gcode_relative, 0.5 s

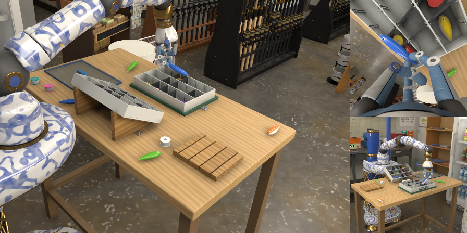R 714 70 93, 12 -11 -99, -27 95 -14, 18, tips 0 27 100, 11 4 146, -11 4 146. Base. Camera -226 -801 647, 64 56 -53, 68 -73 6

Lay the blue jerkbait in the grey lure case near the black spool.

G91 G1 X11.3 Y-92.1 Z-2.7 A-0.1 B1.0 C-15.7 S2.8
